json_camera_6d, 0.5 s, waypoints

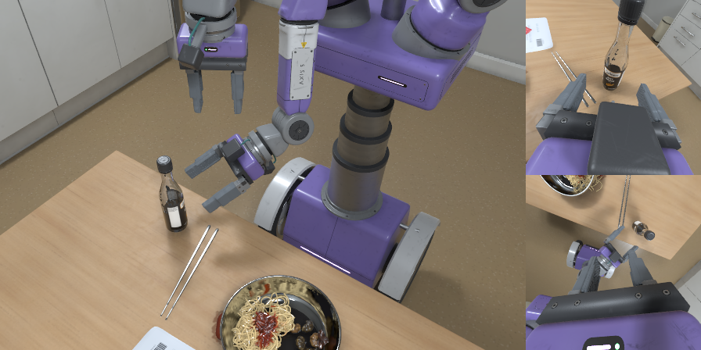R -70 -114 742, 0 71 71, -100 -3 3, 52. L -123 25 946, -82 57 2, -43 -64 64, 94. Camera 772, 0 -71 -71
{"right": {"position": [-0.070, -0.114, 0.742], "rotation": [-0.042, 0.705, -0.708, -0.999, -0.030, 0.030], "gripper": 0.052}, "left": {"position": [-0.123, 0.025, 0.946], "rotation": [-0.382, -0.514, -0.768, -0.429, -0.638, 0.640], "gripper": 0.094}}

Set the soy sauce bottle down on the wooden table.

{"right": {"position": [-0.070, -0.114, 0.741], "rotation": [-0.042, 0.705, -0.708, -0.999, -0.028, 0.031], "gripper": 0.052}, "left": {"position": [-0.087, -0.017, 0.926], "rotation": [-0.382, -0.517, -0.766, -0.420, -0.641, 0.642], "gripper": 0.094}}
